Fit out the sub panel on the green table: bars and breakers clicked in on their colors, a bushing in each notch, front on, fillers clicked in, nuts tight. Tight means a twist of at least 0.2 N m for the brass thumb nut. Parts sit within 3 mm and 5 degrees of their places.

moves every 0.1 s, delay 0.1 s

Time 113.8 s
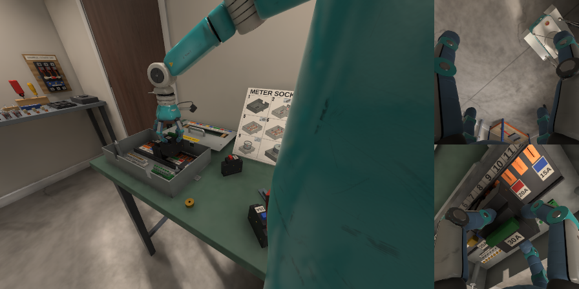C530 R459564372498600499449498414040t500475621i532500622m500529622r409500611e518471355 L383479230501600500550500587126t500573623i573500623m500427623r427500623e399447163 E440530

hold
R501498499
hold
hold
R499502501
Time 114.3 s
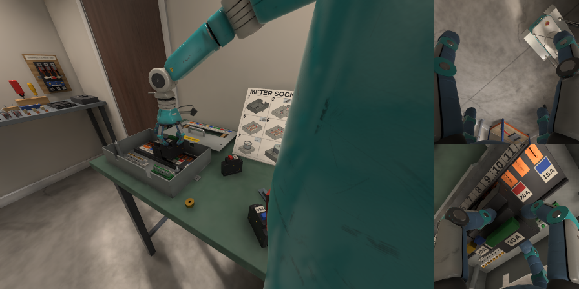C530 R458565372498600499449498414040t500475621i532500622m500529622r409500611e518472355 L383479230501600500550500587126t500573623i573500623m500427623r427500623e399447163 E440530

R498506502500499499500
R499509502
R499509500
R500510500
R501510499
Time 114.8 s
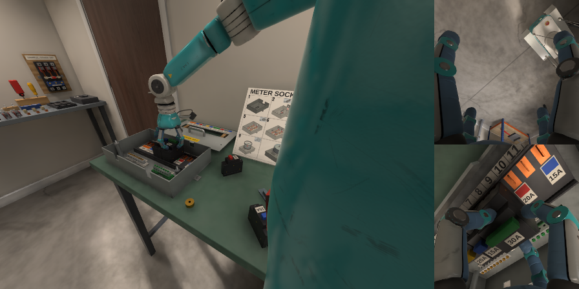C530 R457570373499600499450499413040t500476621i532500622m500529622r409500611e515476354 L383479230501600500550500587126t500573623i573500623m500427623r427500623e399447163 E440530

R502511499
R502515499500500500500
R502516499
R501514499
R501508499 L498500503
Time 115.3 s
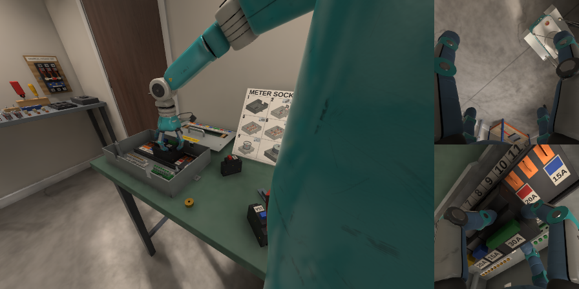C530 R457571374498600500450499413040t500476620i532500622m500530621r409500611e514478354 L383479230501600500550500587126t500573623i573500623m500427623r427500623e398447164 E440530

R501502499
R501497499
R501494499
R501493499
hold
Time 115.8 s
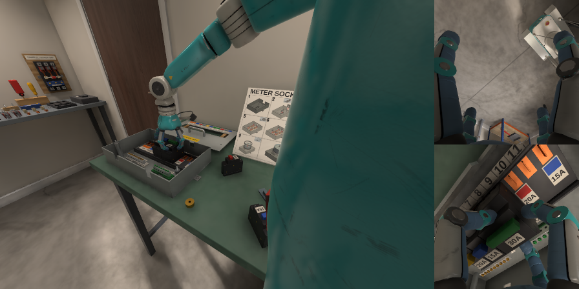C530 R458571373499600499450498413040t500476620i532500622m500530621r409500611e515476354 L383479230501600499550500587126t500573623i573500623m500427623r427500623e399447163 E440530

hold
Rt500509496m500467483r494500496
Rt500496500m500501498
Rt500495500m500516499
Rt500498499
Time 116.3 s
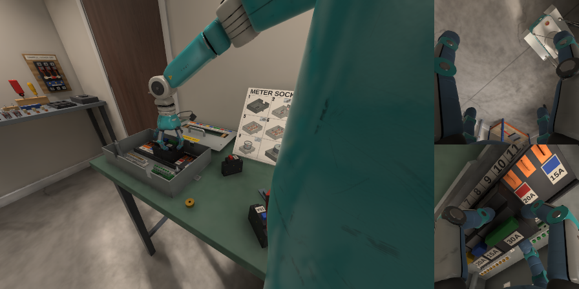C530 R457570372499600499450499413044t500472621i532500622m500530621r404500608e515476354 L383479230501600500550500587126t500573623i573500623m500427623r427500623e399447163 E440530

Rt500501498m500518499
R502501499t500500501m500505501
Rt500499502i500500501m500497502
Rt500498503m500492502r499500499
Rt500498502
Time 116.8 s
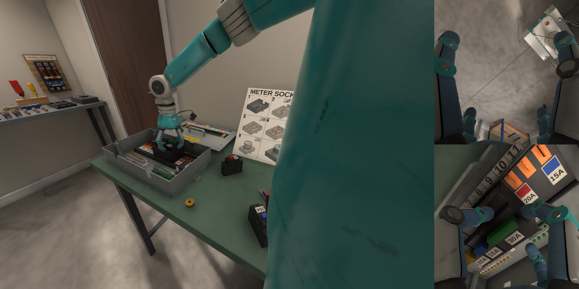C530 R458570373499600499450499413059t500470622i532500623m500542622r403500607e515476354 L383479230501600500550500587126t500573623i573500623m500427623r427500623e399447163 E440530

Rm500496501
Rt500499501
hold
R501497499
R501491499
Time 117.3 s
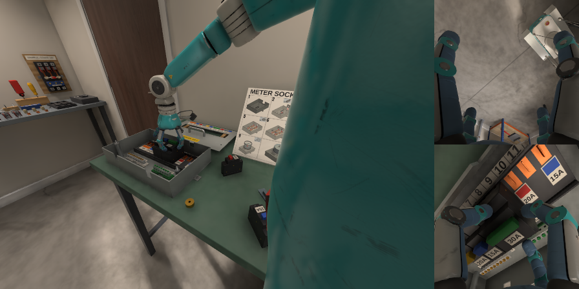C530 R458570373499600499450499413056t500469623i532500623m500539623r402500607e515476354 L383479230501600500550500587126t500573623i573500623m500427623r427500623e399447163 E440530

R500485500
R501484500
R501486500
R501491500
hold
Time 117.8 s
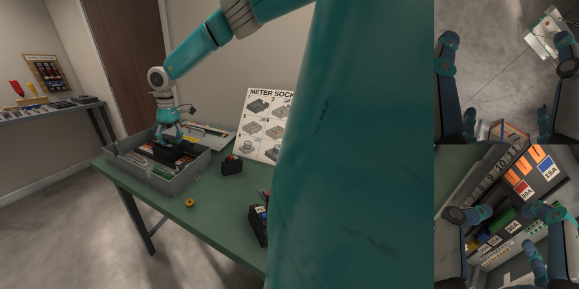C530 R458564373499600499450499413056t500469623i532500623m500539623r402500607e517472355 L383479230501600500550500587126t500573623i573500623m500427623r427500623e399447163 E440530

hold
hold
Re503506501
Re508513502
Re511520503
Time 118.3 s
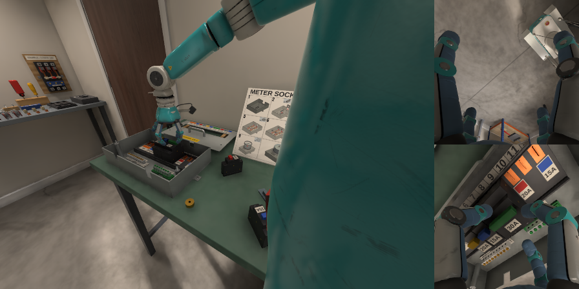C530 R458564373499600499450499413056t500469623i532500623m500539623r402500607e519474355 L383480230501600500550500587126t500573623i573500623m500427623r427500623e399447163 E440530

Re510521502
R500498499e511520500
Re509520499
Re507521499
R501499500e507521498
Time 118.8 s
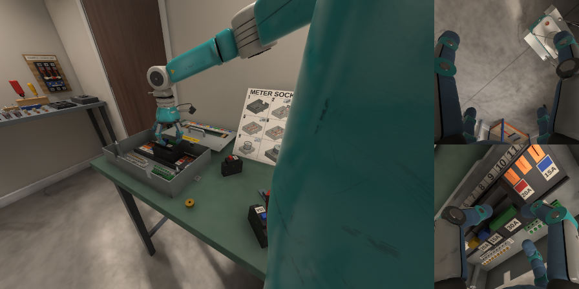C530 R457563373499600499450499413056t500469623i532500623m500539623r402500607e524485355 L383479230501600500550500587126t500573623i573500623m500427623r427500623e398447163 E440530

Re506521497
Re506522495
Re505524494
Re503524493
Re502523492
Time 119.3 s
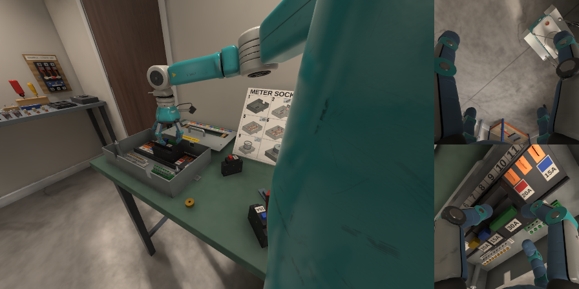C530 R458563373499600499450499413056t500469623i532500623m500539623r402500607e526495354 L383479230501600500550500587126t500573623i573500623m500427623r427500623e398447163 E440530

R501498500e501523491
Re500522490
Re498522488
Re496522487
R501499500e495522486
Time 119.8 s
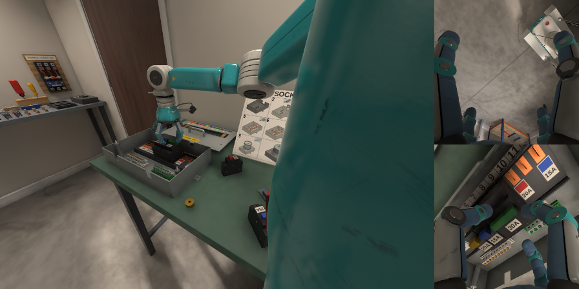C530 R458564373499600499450498413056t500469623i532500623m500539623r402500607e526509347 L383479230501600500550500587126t500573623i573500623m500427623r427500623e398447163 E440530

Re494521485
Re492519485
Re491518484
R501499500
Re497505495
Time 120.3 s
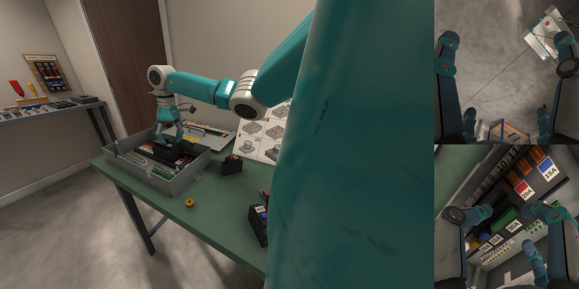C530 R458563373499600499450498413056t500469623i532500623m500539623r402500607e522518340 L383479230501600500550500587126t500573623i573500623m500427623r427500623e399447163 E440530

hold
hold
hold
R498485501500501501500e502491507
R497472502e502481514
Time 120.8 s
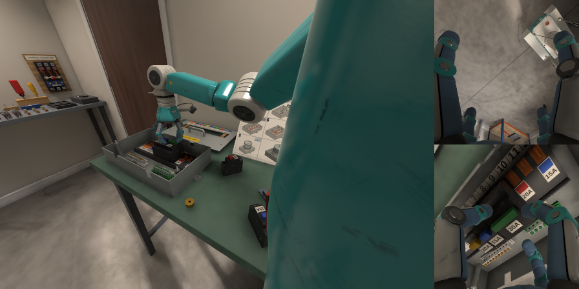C530 R458563373499600499450498413056t500469623i532500623m500539623r402500607e522519340 L383479230501600500550500587126t500573623i573500623m500427623r427500623e399447163 E440530

R496465502e502475517
R497467502e501476515
R499478501e500485509
R500492500e500495503
hold
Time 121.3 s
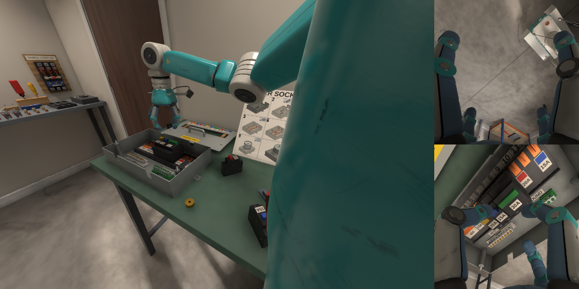C530 R456549374498600499450498414056t500469623i532500623m500539623r402500607e522508347 L383479230501600500550500587126t500573623i573500623m500427623r427500623e399447163 E440530

hold
hold
B491500500
B476500499
B462500498
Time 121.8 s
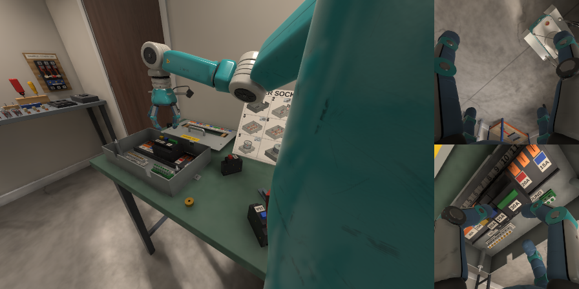C530 R456550374499600498450498414056t500469623i532500623m500539623r402500607e524508346 L383480230502600499550500587126t500573623i573500623m500427623r427500623e400446162 E440530

B453501497
B449501496
B452501497
B461501497
B476501498
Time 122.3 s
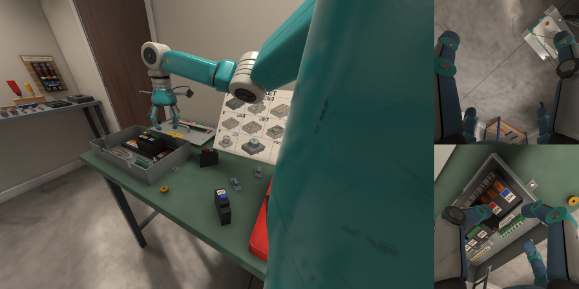C530 R456549374498600499450498414056t500469623i532500623m500539623r402500607e522508347 L383479230501600500550500587126t500573623i573500623m500427623r427500623e398447163 E440530

hold
hold
hold
hold
hold
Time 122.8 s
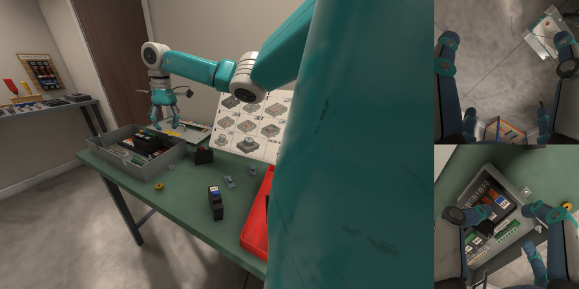C530 R456550374498600499450498414056t500469623i532500623m500539623r402500607e523508346 L383479230501600499550500587126t500573623i573500623m500427623r427500623e399447163 E440530

hold
hold
hold
hold
hold
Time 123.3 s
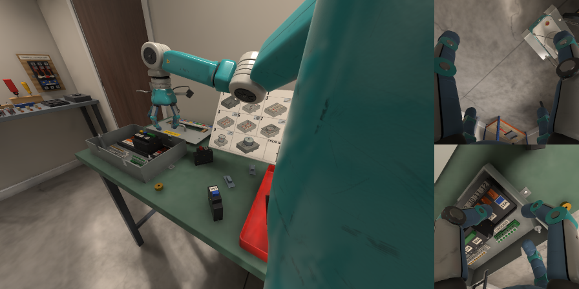C530 R456550374498600499450498414056t500469623i532500623m500539623r402500607e522508346 L383479230501600500550500587126t500573623i573500623m500427623r427500623e399447163 E440530

R516498497500504500500t500495500i505500500m500498500r533500517e518499506 B500500500
R532499495500509500500r537500517e537501509
R547499493501513499500i504500500m500498500e552498511
R554498491501515499500r521500504e559491511
R556498490500516499500r514500501e560490507
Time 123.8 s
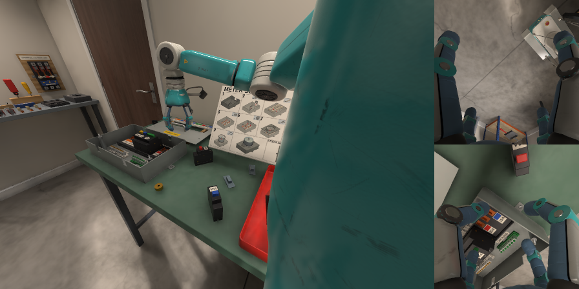C530 R473550371499600501435500424059t500464623i536500623m500537623r438500623e542507351 L383479230501600500550500587126t500573623i573500623m500427623r427500623e398447163 E440530

R556499490500516500500r512500500
R556499491500516499500r512500500
R556498491500516499500r512500500
R556499491500517499500r512500500
R556499491500517499500r512500500
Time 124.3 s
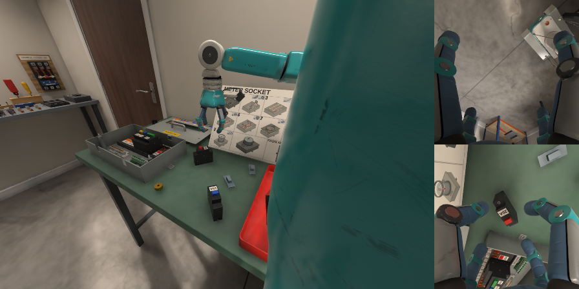C530 R503549366500600502415501447059t500464623i536500623m500537623r455500623e573501348 L383479230501600500550500587126t500573623i573500623m500427623r427500623e399446163 E440530

R557499491501516499500t500505499i493500499m500492499r505500500e552488479
R557499491501516499500t500500499i501500500m500499500r505500500e550491474
R557500491501516499500t500499500i501500500
R557500490501516499500
R557499490501516499500m500502500
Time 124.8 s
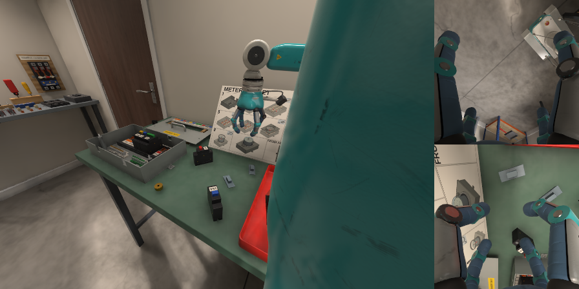C530 R530549362501600503404502471056t500465623i535500623m500534623r462500623e595497338 L383479230501600500550500587126t500573623i573500623m500427623r427500623e398447163 E440530

R557499491501516499500e538505456
R557499491501516499500e533507453
R557500491501517499500
R556500491501517499500
R555499491501516499500e521505451
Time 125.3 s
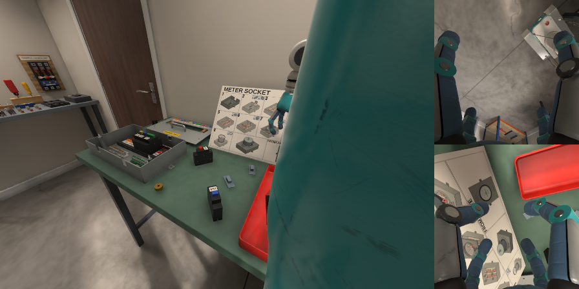C530 R563549357503600504400503505059t500464623i536500623m500536623r463500623e618498309 L383479230501600500550500587126t500573623i573500623m500427623r427500623e398447163 E440530

R556499491502516499500e515510450
R556499491502516499500e508513453
R556499490501516499500e504512456
R556499491501516500500e502508461
R556500496502517500500e500506471
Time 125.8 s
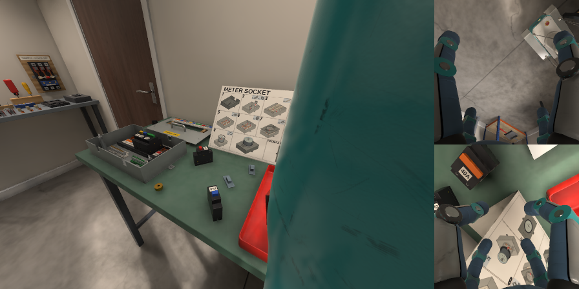C530 R593549352505600506406503535059t500464623i536500623m500536623r463500623e622503284 L383479230501600500550500587126t500573623i573500623m500427623r427500623e398447163 E440530

R553500504502518500500
R546499520502519499500
R537499536502520499500
R524499548503519500500
R515502552503517500500
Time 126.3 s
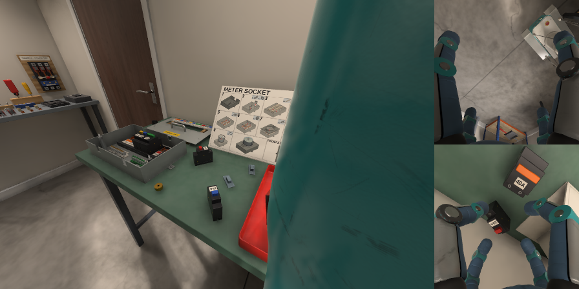C530 R615549362508599507422502562059t500464623i536500623m500536623r463500623e622504285 L383479230501600500550500587126t500573623i573500623m500427623r427500623e398447163 E440530

R510513545502514500500
R507525534501510499500
R504529519501505499500
R501525506
R500514499
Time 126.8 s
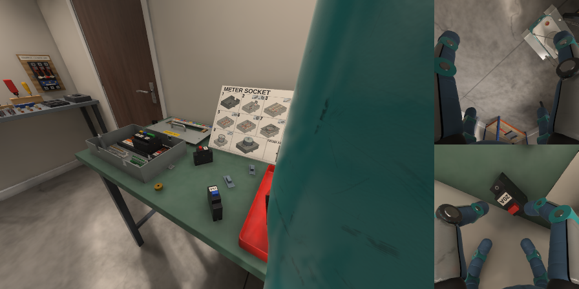C530 R619561380510599508435500576059t500464623i536500623m500536623r463500623e615508303 L383479230501600500550500587126t500573623i573500623m500427623r427500623e398447163 E440530

R500504499
hold
hold
R500508498500499500500
R500516497500498501500
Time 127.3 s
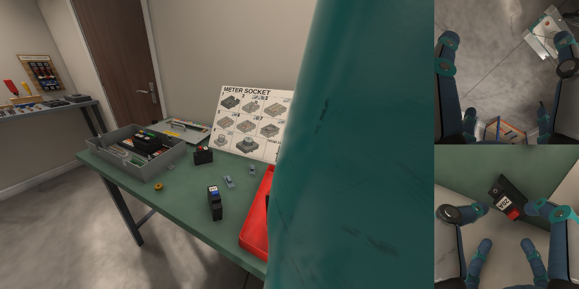C530 R619563380510599508434500575059t500464623i536500623m500536623r463500623e615509303 L383479230501600500550500587126t500573623i573500623m500427623r427500623e398447163 E440530

R500519497500498501500
R500518499
R500517500
R500514500
R500507500
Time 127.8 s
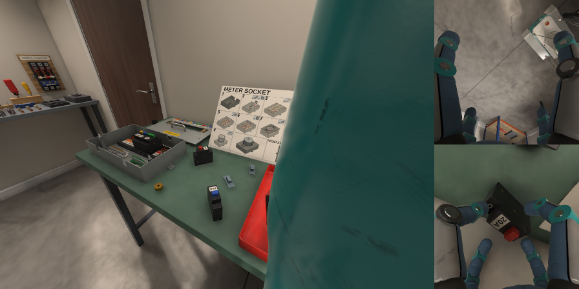C530 R619573379509599508433499574059t500464623i536500623m500536623r463500623e613512303 L383479230501600500550500587126t500573623i573500623m500427623r427500623e398447163 E440530

R501502499
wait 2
Rt500504500i496500500m500496500r505500500
R500499500t500505500i495500500m500495500
Rt500505500r505500500
Rt500505500i495500500m500495500r505500500
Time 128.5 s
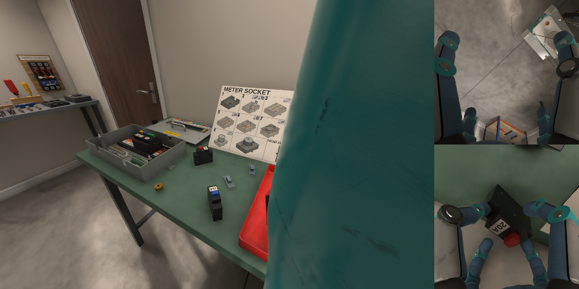C530 R619574379509599509433499574052t500467623i533500623m500533623r467500623e612513303 L383479230501600500550500587126t500573623i573500623m500427623r427500623e398447163 E440530

Rt500505500i495500500m500495500r505500500
Rt500505500i495500500m500500501r505500500
Rt500501500i495500500m500501500r505500500
Ri495500500r505500500
Rt500499500i495500500r505500500
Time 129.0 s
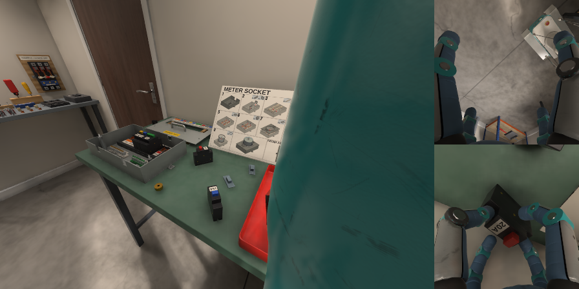C530 R619574379509599509433499574047t500472623i526500623m500532624r473500623e612513303 L383479230501600500550500587126t500573623i573500623m500427623r427500623e398447163 E440530

Ri495500500r506500500
Ri495500500r506500500
Ri495500500r506500500
Ri495500500r506500500
Ri495500500r506500500
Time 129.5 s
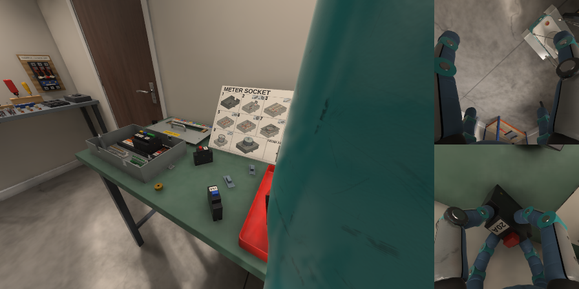C530 R619574379509599509433499574047t500471623i520500623m500532623r480500624e612513303 L383479230501600500550500587126t500573623i573500623m500427623r427500623e398447163 E440530

Ri495500500r501500500
Rt500502499i498500499m500498499r503500498
Rt500519492i475500485m500473489r526500484
Rt500531482i462500467m500458474r541500466
R500496500t500532481i460500464m500457471r541500463
